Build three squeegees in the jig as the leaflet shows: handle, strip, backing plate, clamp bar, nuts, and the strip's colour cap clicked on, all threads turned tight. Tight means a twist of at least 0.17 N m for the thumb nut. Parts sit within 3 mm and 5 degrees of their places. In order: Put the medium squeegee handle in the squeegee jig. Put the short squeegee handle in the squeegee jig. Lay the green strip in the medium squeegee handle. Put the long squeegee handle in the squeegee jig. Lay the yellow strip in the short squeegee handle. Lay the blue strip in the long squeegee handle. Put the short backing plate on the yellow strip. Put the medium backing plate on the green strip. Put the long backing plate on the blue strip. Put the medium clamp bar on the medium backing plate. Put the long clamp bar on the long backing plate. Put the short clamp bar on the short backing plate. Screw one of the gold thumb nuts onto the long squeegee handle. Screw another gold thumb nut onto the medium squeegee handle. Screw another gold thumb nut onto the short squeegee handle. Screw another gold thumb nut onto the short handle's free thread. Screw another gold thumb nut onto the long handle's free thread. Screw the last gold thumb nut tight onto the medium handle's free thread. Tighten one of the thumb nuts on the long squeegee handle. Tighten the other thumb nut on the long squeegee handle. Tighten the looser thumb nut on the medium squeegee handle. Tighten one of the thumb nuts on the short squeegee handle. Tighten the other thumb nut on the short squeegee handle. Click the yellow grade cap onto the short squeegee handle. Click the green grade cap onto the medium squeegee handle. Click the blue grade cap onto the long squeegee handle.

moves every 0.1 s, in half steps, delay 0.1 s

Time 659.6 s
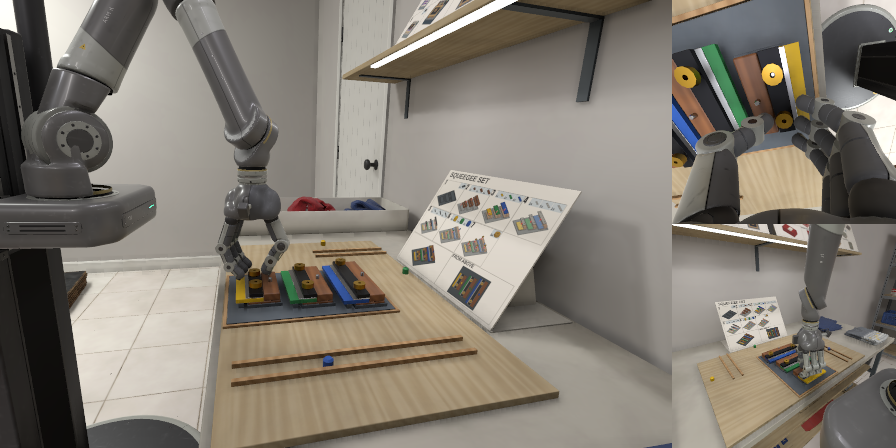C513 R458566432500600500400500502026t500474676i530523678m500524678r470523678e404417452

Rt500505500i500495500m500499500r500495500
Rt500500499i500495500r500495500
Ri500495500r500495500
Rt500499499i500495500r500495500
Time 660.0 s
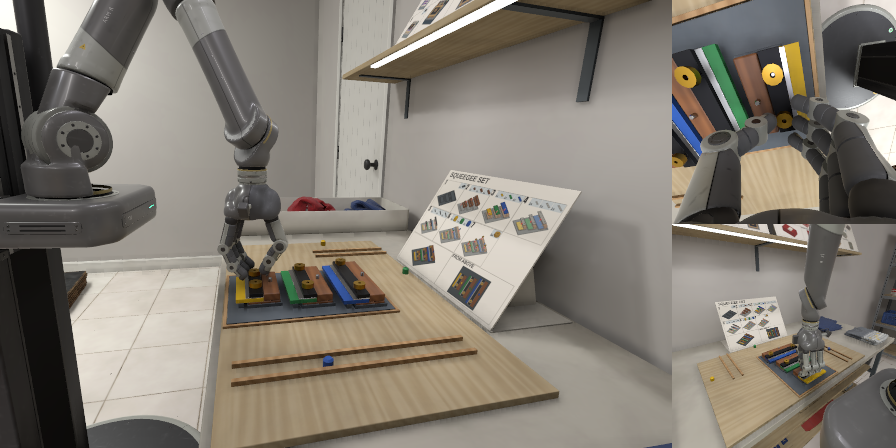C513 R458566432500600500400500502020t500478676i530517678m500522679r470517678e404417452

Ri500495500r500495500
Ri500495500r500495500
Rt500499500i500495500r500495500
Rt500504499i500498499m500496499r500498499
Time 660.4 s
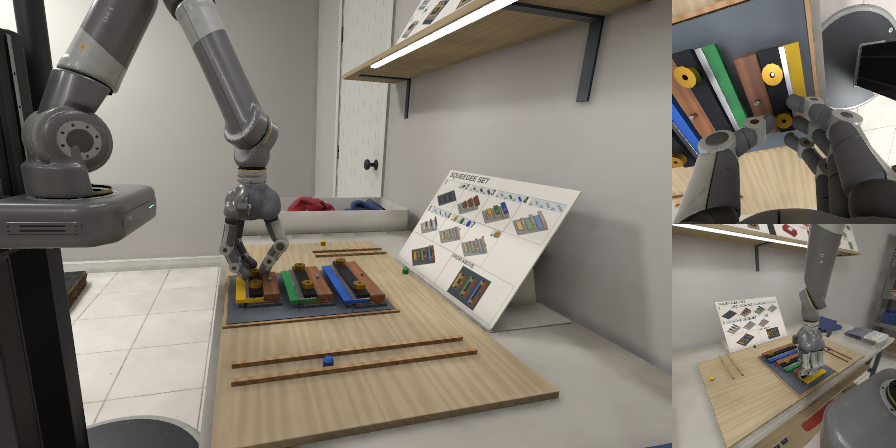C513 R458566432500600500400500502021t500477675i530511678m500522679r470511678e404417452

Rt500517494i500493496m500489496r500493496
Rt500528487i500488493m500483493r500488493
Rt500529486i500487494m500481493r500487494
Rt500523489m500479492
